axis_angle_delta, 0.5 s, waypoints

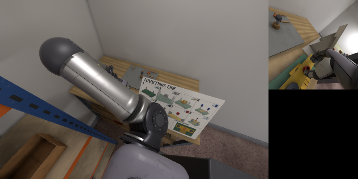R 292 -386 119, -2 -5 -100, -99 -14 3, 34, tips 13 16 105, 20 63 105, 5 63 105, -9 34 55. Base. Head -67 55. Camera 79 -67 650, 22 -52 -82, -92 -39 0

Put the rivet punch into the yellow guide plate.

position: -4.0 -18.5 2.5; rotation: 0.92 -0.38 -0.07 2.3; gripper: 3.5; thumb: 0.0 -0.1 0.0; index: 0.0 0.0 0.0; middle: 0.0 0.0 0.0; ring: 0.0 0.0 0.0
base: 0.0 0.0 0.0
